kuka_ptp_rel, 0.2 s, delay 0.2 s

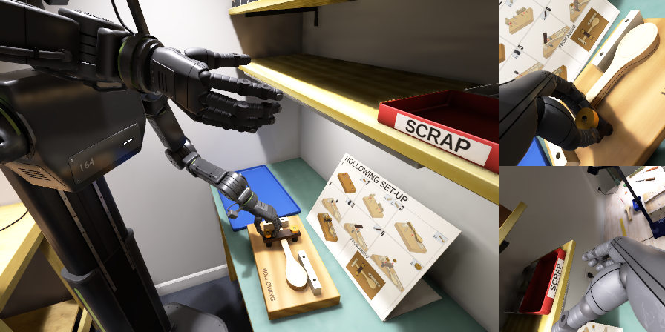R joints 143 40 -120 134 -134 69 22, 515 -82 645, 74 65 -16, 59 -75 -30, 81, tips 13 -10 103, 18 89 104, 3 90 105, -11 90 102, -24 88 86. L joints -9 24 -23 111 -9 -65 48, 415 206 103, 1 0 -100, -97 -25 -1, 26, tips 13 -21 104, 20 -59 105, 5 -59 105, -8 -34 56, -18 -32 50. Torso joints 920. Base. Camera 619 -371 703, -34 80 -49, 93 35 -8

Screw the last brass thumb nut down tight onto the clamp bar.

R: PTP_REL {A1 0.01, A2 0.24, A3 -0.09, A4 0.05, A5 -0.08, A6 -0.11, A7 -0.09}
L: PTP_REL {A1 13.02, A2 8.89, A3 -14.25, A4 -5.57, A5 28.49, A6 9.44, A7 -30.59}
L: GRIP(7.0)
L: SET_thumb({thumb_x 0.4, thumb_y -2.8, thumb_z -0.5})
L: SET_index({index_x 0.0, index_y 2.0, index_z 0.3})
L: SET_middle({middle_x 0.0, middle_y 2.2, middle_z -0.1})
L: SET_ring({ring_x 0.0, ring_y 0.0, ring_z -1.8})
